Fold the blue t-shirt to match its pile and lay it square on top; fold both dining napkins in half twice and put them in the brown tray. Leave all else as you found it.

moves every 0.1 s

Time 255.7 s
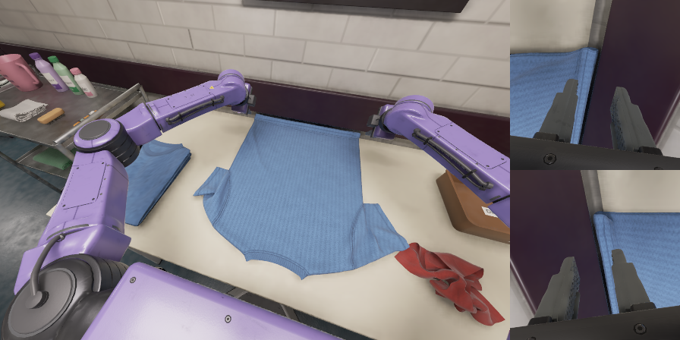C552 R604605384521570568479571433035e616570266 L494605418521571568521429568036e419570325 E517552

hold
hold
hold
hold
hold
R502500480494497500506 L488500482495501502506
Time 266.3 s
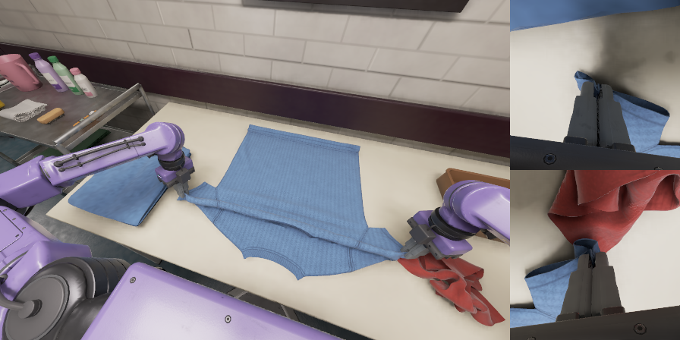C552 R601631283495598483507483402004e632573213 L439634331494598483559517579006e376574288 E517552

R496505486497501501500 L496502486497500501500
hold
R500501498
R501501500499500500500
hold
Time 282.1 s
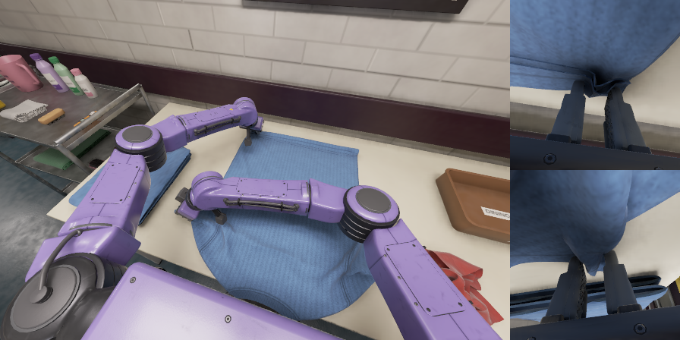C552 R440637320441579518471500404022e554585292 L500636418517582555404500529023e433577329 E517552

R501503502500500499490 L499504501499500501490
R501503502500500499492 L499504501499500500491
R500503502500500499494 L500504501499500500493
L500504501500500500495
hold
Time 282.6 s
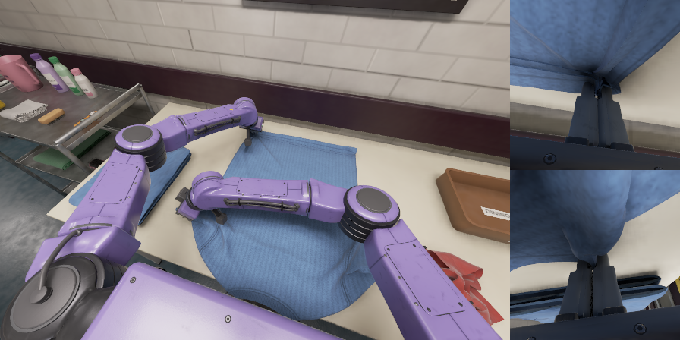C552 R440637320441579518471500404006e554585292 L500636418517582555404500529004e434577329 E517552

hold
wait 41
R500493501499500500500 L500500500500500501500
R499483500498499500500e500494501 L501495500500500502500
R498474500497498501500e501493501 L502491500500500502500
R499470498497497501500e501492501 L504489499500500502500
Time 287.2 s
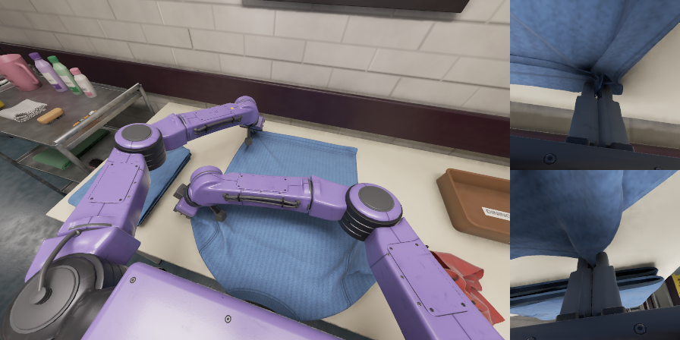C552 R440631319440579515472498404005e554583291 L500635418515582555404498529004e434575328 E517552

R503466496497497502500e504489502 L505488498501500503500e504497502
R506462494497497502500e511488501 L506488498501500504500
R512460493496496503500e515487502 L507488499501500504500
R517460492496496503500e520489501 L508488499501500503500
R522462490496496503500e525491500 L509491498501500503500
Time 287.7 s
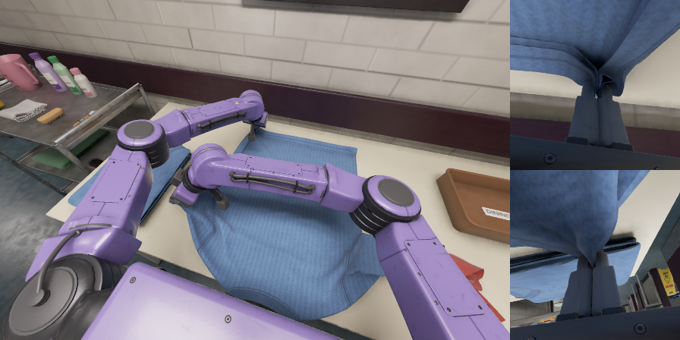C552 R444614317437577508478492403005e559577292 L503629417511582556405493529004e437573329 E517552

R525463489496497503500e527491499 L510490497501500503500
R528467487496496503500e529492498 L510492497502500504500
R531471487496496503500e530494497 L510492497502500504500
R534473487496496502500e533496495 L511493497502500504500
R536476486497497502500e534498493 L510493497502500504500
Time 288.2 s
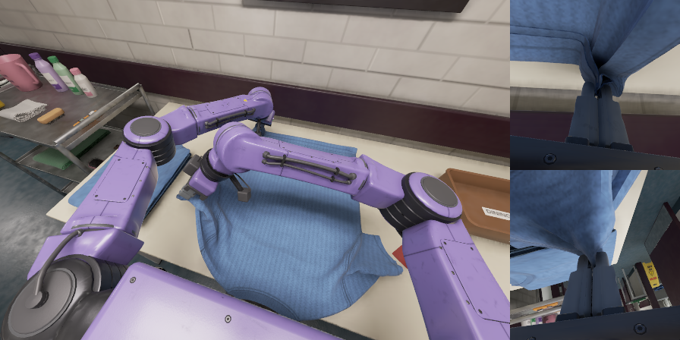C552 R457599312433574500483485403005e573574291 L508625416506581558405487529004e441571329 E517552

R538479486497497502500e536500491 L511495497502500504500
R539483485497497502500e536501489 L510495497502500504500
R540487486497497502500e536504487 L511497497502500504500
R539490486497497502500 L510497498502500504500
R527494490
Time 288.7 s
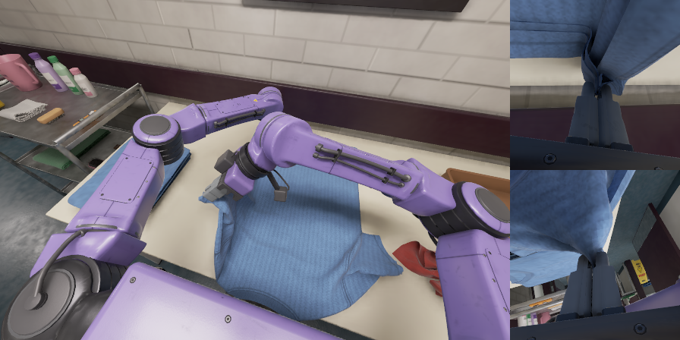C552 R475591305431572494488481403005e590575286 L513623414501580561406480529004e447570328 E517552

R513497495 L503498499
hold
hold
hold
hold
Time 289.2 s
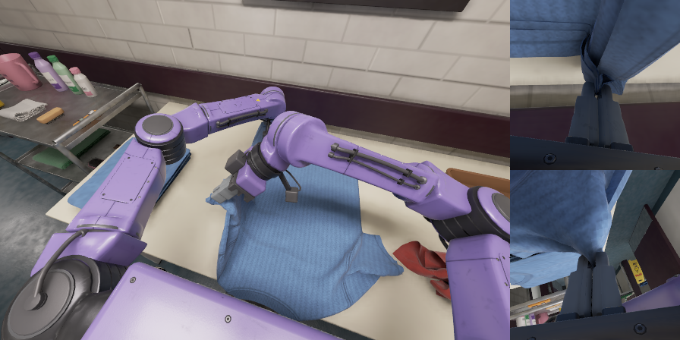C552 R478590304431572493489480403005e593575284 L513623414501579561406479528004e448570328 E517552

hold
hold
hold
hold
hold
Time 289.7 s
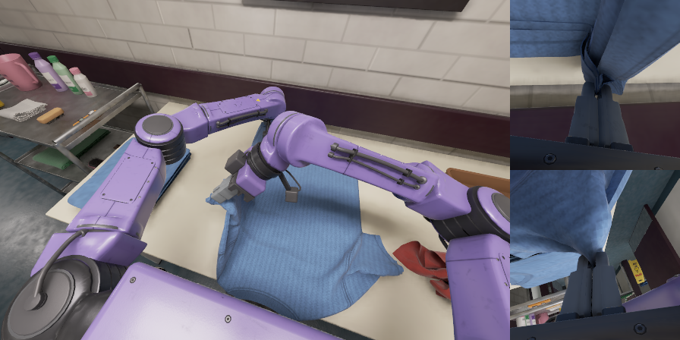C552 R478590304431572493489480403005e593575284 L513623414501579561406479528004e448570328 E517552

R516503495499499501500 L503500499501500502500
R531507490499499502500e529514482 L507501498502501504500
R543510486499498502500e539519474 L510501497503501505500
R544512485499498502500e538519471 L511501497503500505500
R543515485498498502500e536518468 L510502497503500505500
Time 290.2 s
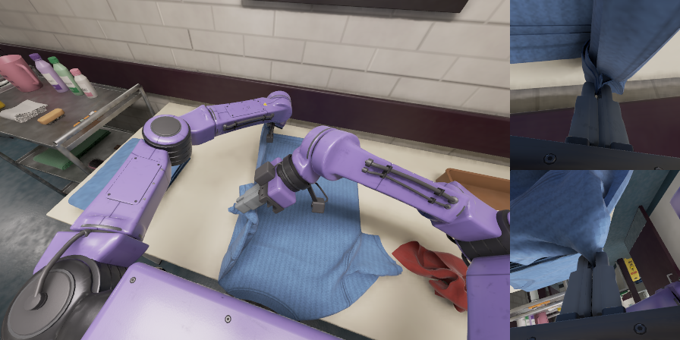C552 R493594299429569491492479403005e604581276 L516624413496577564408472528004e451570328 E517552

R541516486498498502500e534517465 L508502498503500505500
R540518486498498502500e531517463 L509503497503501506500
R540520486498497502500e528516462 L510503497504501507500
R537523488499498502500e524515462 L510504497504500507500
R533523490499498502500 L509504497504500506500
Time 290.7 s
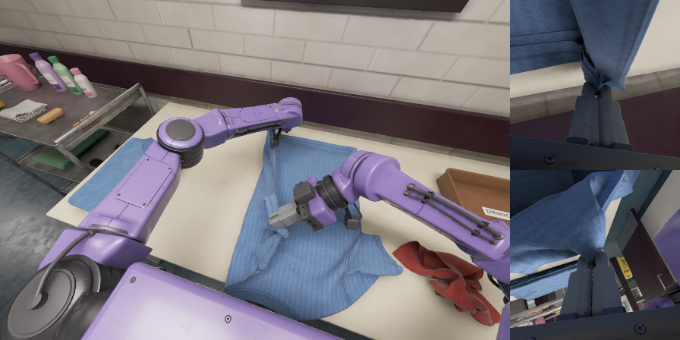C552 R511603293426566488495476403005e619589259 L521625412489573568412462527004e459571327 E517552

R528525491499498502500 L508505498503500505500
R526525492 L507505498503501505500
R524527492499499501500 L507506498503501505500
R523528492499499501500 L507507498503501505500
R520530493499499502500e507510472 L507508498502501505500
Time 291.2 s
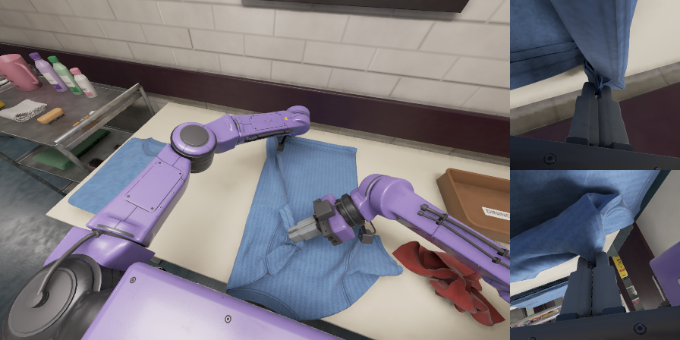C552 R523616290425564485498475403005e626592244 L524628411484569571415454526004e465573325 E517552

R518532494500499502500 L506508498502500505500
R516533495 L505509498503500505500
R514532496500499501500 L505510498503501505500
R508522497 L503506499502501504500
hold
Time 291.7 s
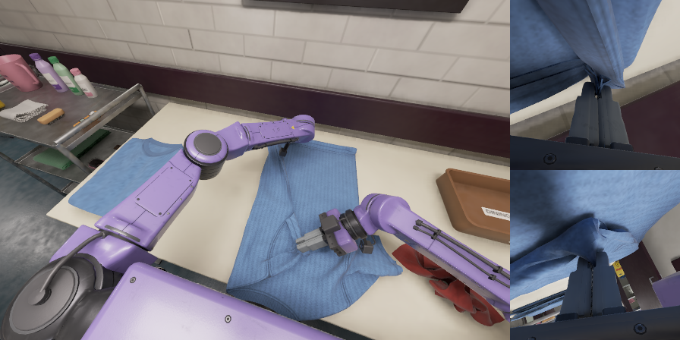C552 R529629288423562484500475403005e627596234 L527632410480565573419447525004e471576323 E517552

R500502499
hold
hold
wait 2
L499500501
hold
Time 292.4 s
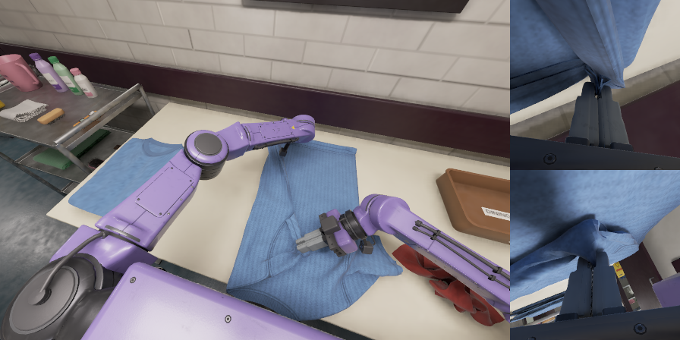C552 R529629288423562484499475403005e627596234 L527632410480565573419447525004e471576323 E517552

hold
hold
R491486504500501499500 L497497501499500498500
R482472509500502498500e495499522 L495493501498499495500
R474462513501502497500e491497534 L492490502497499494500
R472462513501502496500e489493538 L492490502497499493500
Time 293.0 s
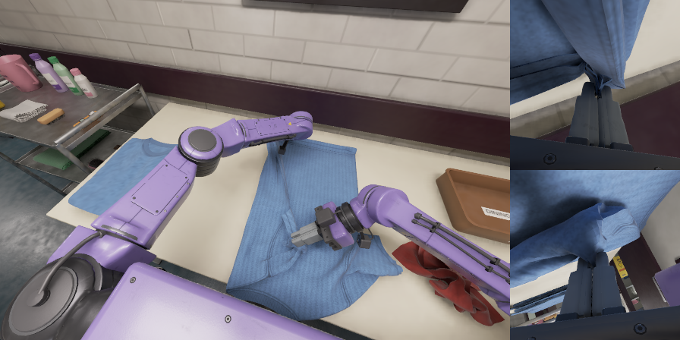C552 R525623290424563486498475403005e626595241 L525630411482567572417450525004e467574324 E517552

R471463514501502496500e486490541 L491491502496500493500
R470465514501502496500e485488541 L492492502496500493500
R467468514502502497500e479486543 L491492502496500493500
R464471514502503497500e477484542 L489494502496499493500
R461476515502503496500e472483543 L488495503496499492500
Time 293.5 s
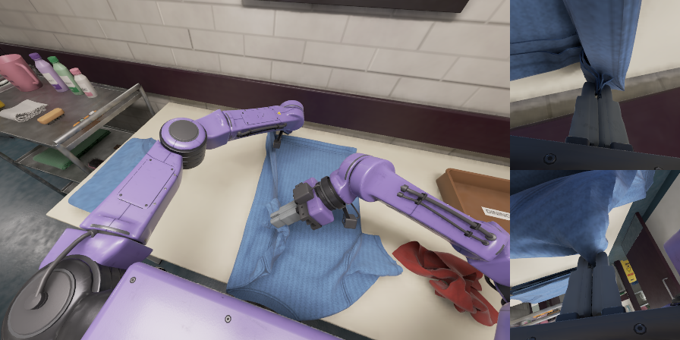C552 R509605297428569490493478403005e618589261 L521626411490573567412462527004e459571327 E517552

R460481516502503496500e469483541 L487497503496499492500
R459487515502503496500e468485537 L487498503496499493500
R458491515 L486499503497500493500e479502504
R458494514502502498500 L486500503497500494490
R458496514502502498500 L485501504497500495500
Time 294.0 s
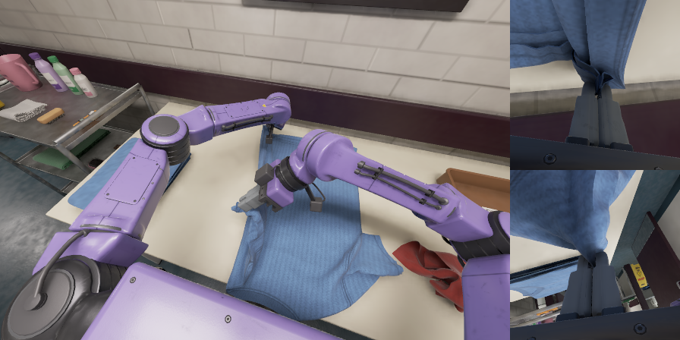C552 R490599304432573494488481403005e602582278 L515625413498578563408474528004e449570328 E517552

R458496514502503498500 L485500504497500495500
R458497514502503498500e460488522 L485500504497500494500
R458497515502503497500e458489520 L485501504497500493500
R462496513503502497500 L486501504497499493500
R481496508 L493501501498499496500
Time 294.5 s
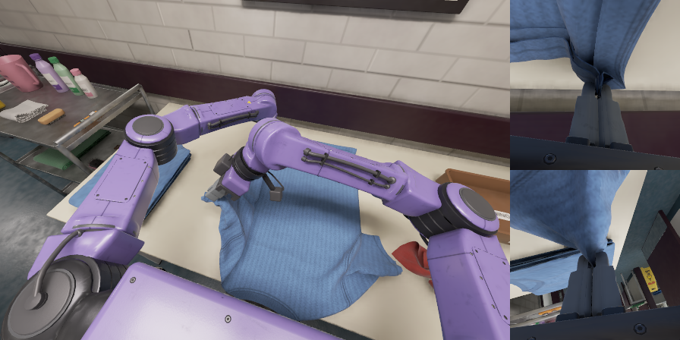C552 R471598310436577498483484403005e584576288 L508626415505580559406485529004e442570329 E517552

R504495502500500501500 L502498498500500501500e501502500
R525495497 L511497495502500505500e510503500
R534497493498499503500 L515497494503500506500e514501500
R535498491498498503500 L514498495503500506500
R533500491498497503500 L512499495503500506500
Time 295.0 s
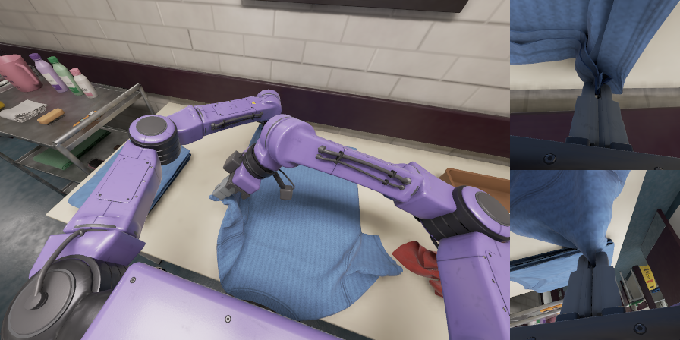C552 R477596309434575498484483403005e591577285 L510625413502580561406480528004e445570329 E517552

R532502491498497502500e529511483 L510499496502500506500
R531504491499498502500e527513482 L510500497502500505500
R530509491499499503500e526516480 L510501497502501505500
R528512492499499503500e525516479 L509502497503501504500
R526516492499498503500e522516479 L508503497503501504500
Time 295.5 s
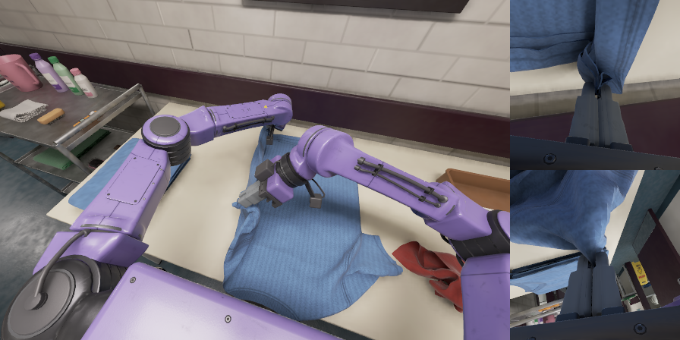C552 R493599305431572494488481403005e605583276 L516625412495577564409470528004e451570328 E517552

R524518493499498502500e520516479 L507503498502500504500
R522521494499498502500e518517479 L506504498502500504500
R521523494499499502500e515517479 L505505498502500504500
R519524494499499502500e515517478 L504506499502500504500
R518525494499499502500e513516478 L504505499502500504500
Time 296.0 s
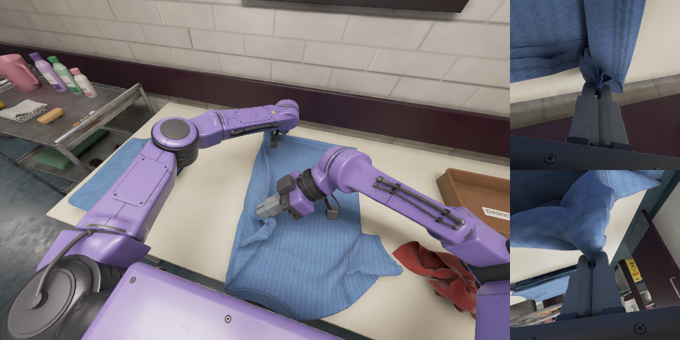C552 R503608302428569492491479403005e613591266 L519627411490574566411464527004e456571327 E517552

R516526495500499502500e510515480 L503506499502500504500
R514526496500499502500e509514481 L503506499502501503500
R509518497500499501500e505509488
hold
hold
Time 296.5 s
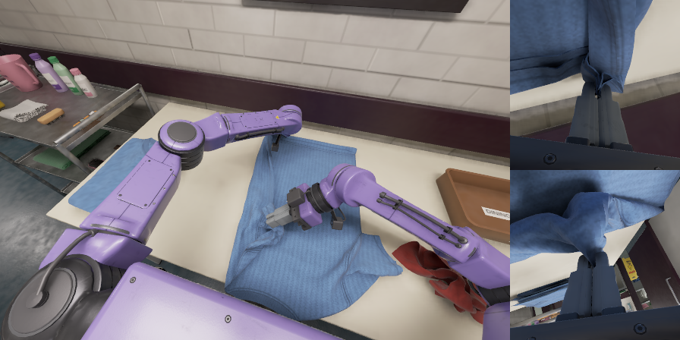C552 R509617300426567490493478403005e617597258 L520629411488572568413460527004e458572327 E517552

hold
hold
hold
hold
hold
R485491500500501498500 L495496500499499498500
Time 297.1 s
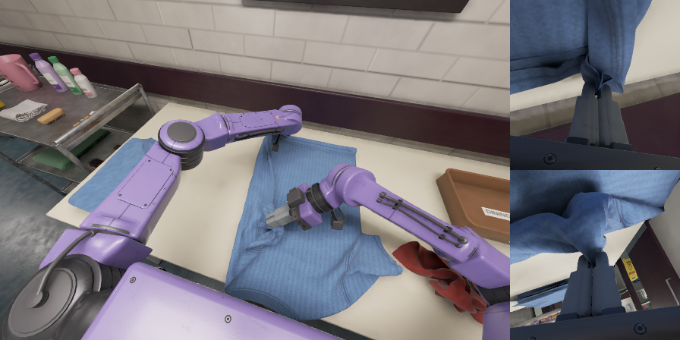C552 R509617300427567490493478403005e617597259 L520629411488572568413460527004e458572327 E517552

R470483500500501496500 L490492501498499495500
R457478501500501494500e472483541 L486490502496499492500
R453481502500501494500e466482542 L485493503496500491500
R452488503500502494500e462484539 L486496503496500492500
R453494504501503495500e460484535 L487498502496500492500
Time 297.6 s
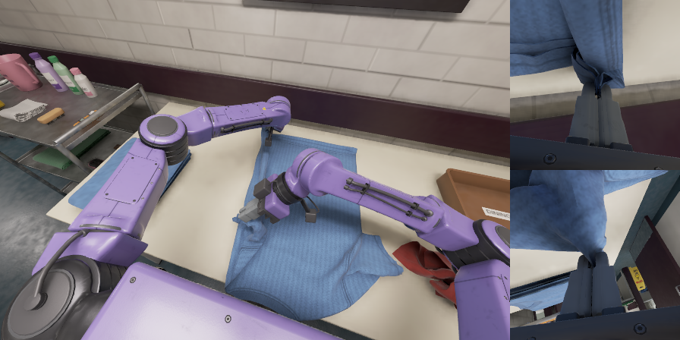C552 R489610301433574492489479403005e604589275 L514626412496577564408472528004e450570328 E517552

R452498506502503495500e459485531 L487499502496500493500
R451499507503503496500e455487528 L486500502496500494500
R450499508504504496500e453484525 L486501502496499494500
R452500508504504496500e452485521 L486502502496499494500
R454501509503504496500e456488516 L489502502497500494500
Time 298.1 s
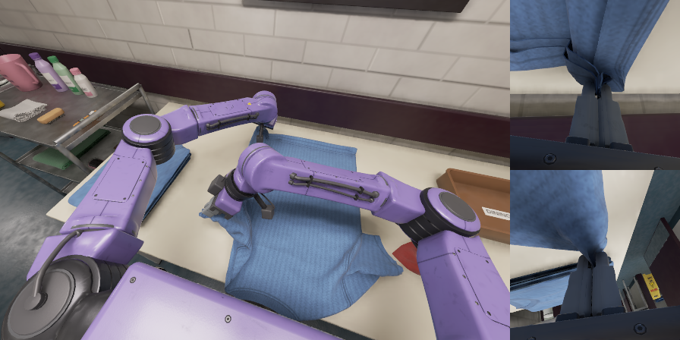C552 R467609305438579499483485403005e583582288 L507626413504581559406483529004e441570329 E517552

R457504509503503497500e458492512 L491502501498500495500
R461510509e463498508 L493503501
R464515509503502500500e467503505 L494503500
R467519509e468506503 L495502501499500499500
R469522508503502500500e470509501 L496502500
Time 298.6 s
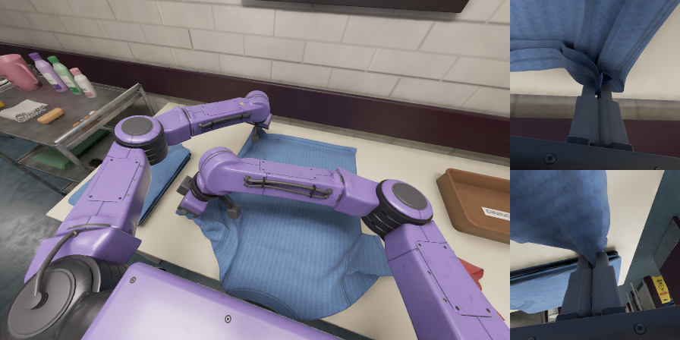C552 R450614308440580503479488403005e565581292 L505627413507581558405487529004e437571328 E517552

R470524508503502500500e470509500 L496502500499500498500
R475523507503502500500e475509499 L497502500
R493511502502501504500e499509499 L499500500500500500500
R513496496501499507500e524511498 L503498499501500502500
R529486492501499509500e541510497 L506496498501500503500
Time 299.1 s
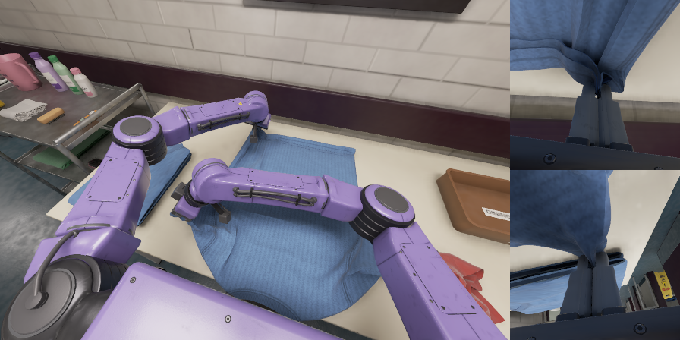C552 R445620309437577506479490403005e561585291 L504628413507581558405487529004e436571328 E517552

R534483490500498508500e543508495 L508496498501500503500
R535484490500498507500e543506493 L507496498501500502500
R534486489500498506500e540505491 L505496498501500502500
R535489489500498506500e541507488 L506497498501500502500
R537492489499498506500e542511484 L508497498501500503500
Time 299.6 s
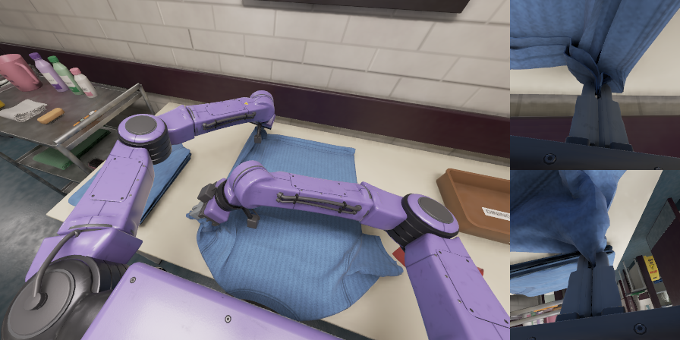C552 R459614305429570505482489402005e580588288 L507626412504581559406484529004e439570329 E517552

R538496489498497506500e541514481 L508498498502500503500
R538499488498496505500e538514479 L508499498502500504500
R537502488498496504500e536514477 L509500497503500504500
R537502488498496504500 L509499497503500505500
R538504488497496505500 L509499497503500505500
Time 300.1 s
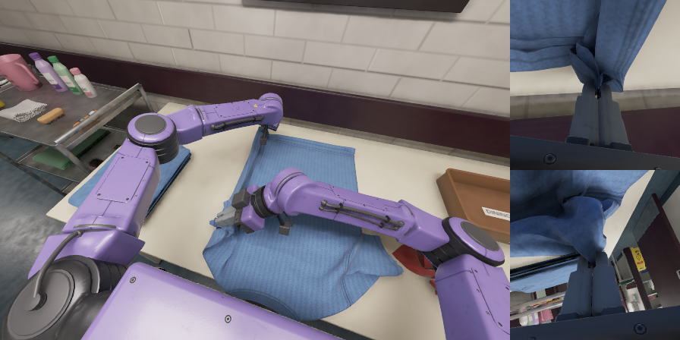C552 R476613300424564500488485402005e598594278 L510626411499579562407477528004e444569329 E517552

R538505489497495505500e533513469 L510499497503501505500
R537507489497495505500e531514467 L510500497503501504500
R534508489498496504500e527513467 L509500498502500504500
R523506492e518507477 L506500499501500503500
R511503496
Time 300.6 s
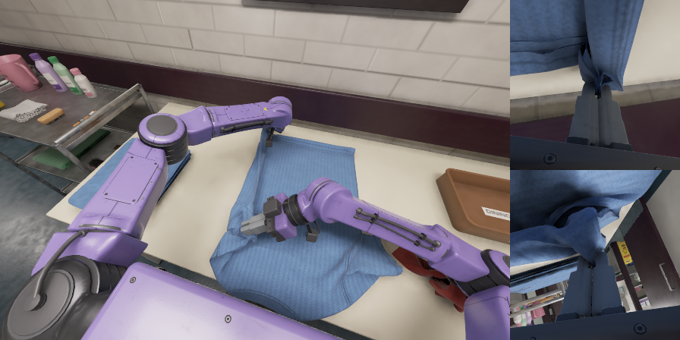C552 R492616295419559493495482402005e611600264 L515626410494576564409469528004e449569328 E517552

R502501500499499500500
hold
hold
hold
hold
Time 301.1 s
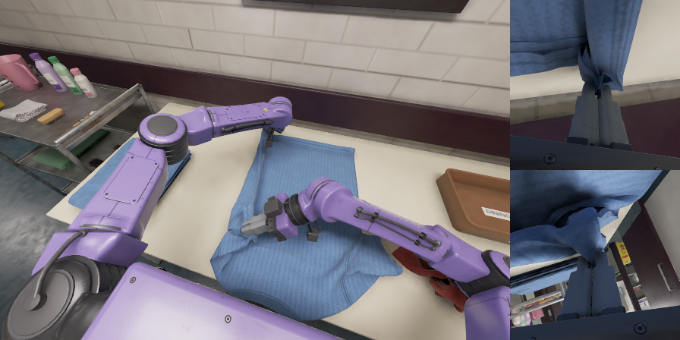C552 R493616295419559492495481402005e612600264 L515626410494576564409469528004e450569328 E517552

hold
hold
hold
hold
R508501496500499500500 L504501499502500502500
R515502493499498500500 L507503498503500505500
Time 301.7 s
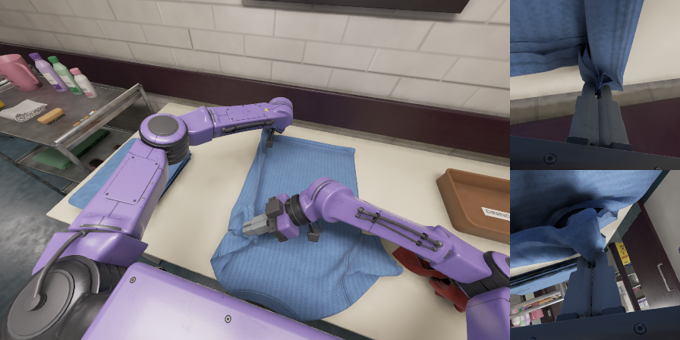C552 R494617294419559492496481402005e612600263 L516626410493575565410468528004e450569328 E517552

R521503491 L510504497504501507500
R521504490498498501500 L510505497503501508500
R520506491 L509506498504501507500
R519508492498498501500e511504480 L508506498504500507500
R519510493499498500500e510504480 L508507498504500507500
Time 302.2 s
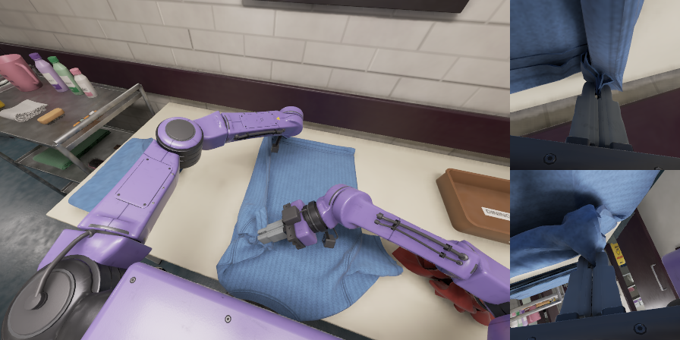C552 R504619291419557488499478402005e619599254 L520628409485570570414456526004e458571327 E517552

R518513493499498500500 L508507498504501507500
R517514493499498500500 L508508499504501507500
R515515494 L507508499504501506500
R510510496499499500500
L502502499
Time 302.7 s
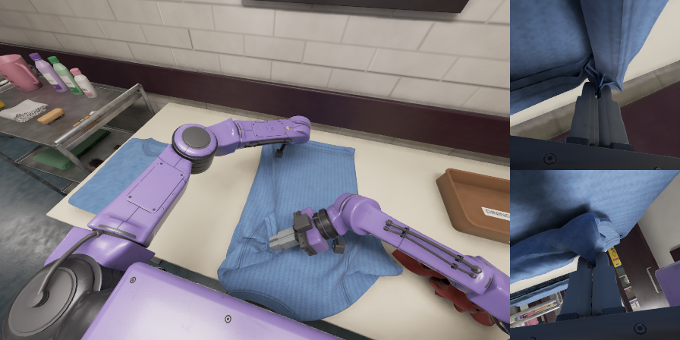C552 R510625288419557486501477403005e622600246 L523632408480565573419447524004e465574325 E517552

hold
R499500500
hold
hold
hold
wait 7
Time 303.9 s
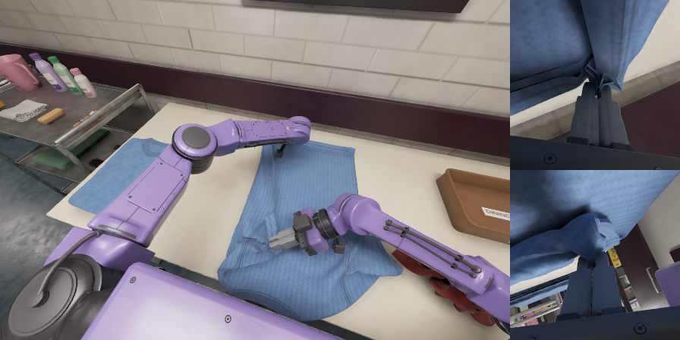C552 R510625288419557486501477403005e622600246 L523632408480565573419447525004e465574325 E517552

R500500500500500500531 L500500500500500500528
hold
hold
L500500500
hold
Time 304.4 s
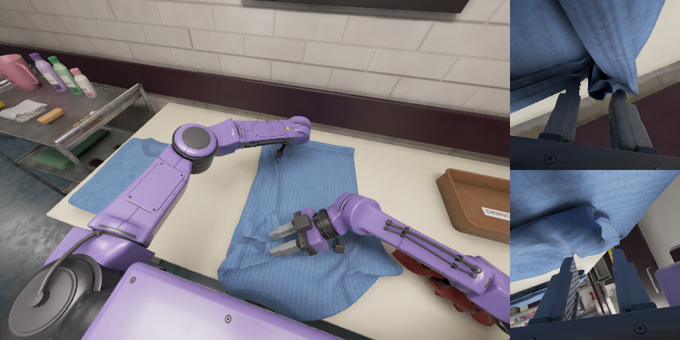C552 R510625288419557486501477403036e622600246 L523632408480565573419447525032e465574325 E517552

hold
R511498498500500499500 L509497495498500498500
R523497496499500498500 L517493491497499497500e509501497
R531494495498501496500 L521488487495499495500
R532492496497502494500 L516485486494500495500
R532487499496505490500e510481485 L510480485493502495500
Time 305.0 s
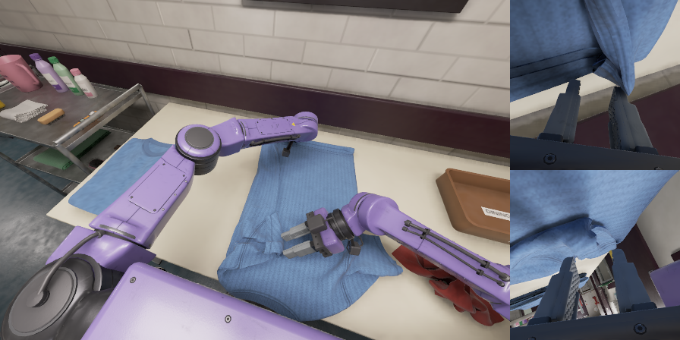C552 R520623287422560486498475403036e626595240 L529628404483570569416453527032e467573324 E517552

R531483501494508486500 L504476484491504496500
R532480503493510484500 L501472481490505496500
R533479505493510484500 L500472479490505496500
R534482507494511484500 L497476478491506497500e477486505
R534485508495512485500 L494480479491507498500e475489504
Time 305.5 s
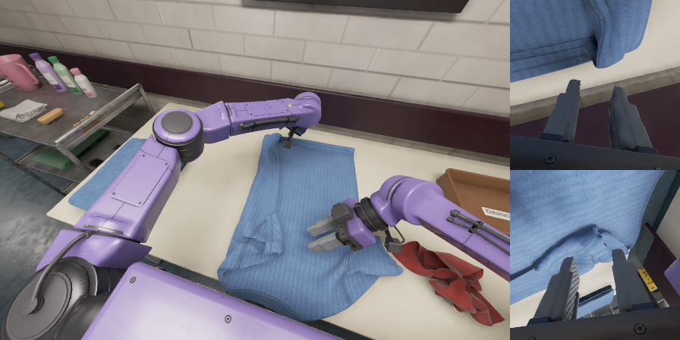C552 R535615288436576490478469408036e630584235 L530617395493580560416463539032e459565326 E517552

R534488510497513485500 L491485480491509500500e476493504
R535489511498514486500 L488487480491511502500
R536490512499514486500 L485489480491512503500
R536491513499515486500 L481489481491513503500
R536491514499515486500 L477491481491513503500
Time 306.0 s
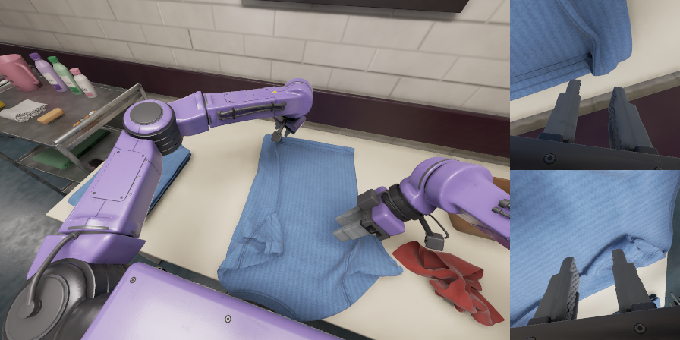C552 R552609293453588500451474417036e631577231 L524610386500587549425468558032e446561327 E517552

R536492516499515486500 L474492481491513503500
R537492518499514486500 L470492482491512503500e467499499
R538493519499514486500 L467493482491512503500e464500497
R538494520499514486500 L464494482491512503500e462501495
R538495521499515485500 L461495482491513503500e461501493
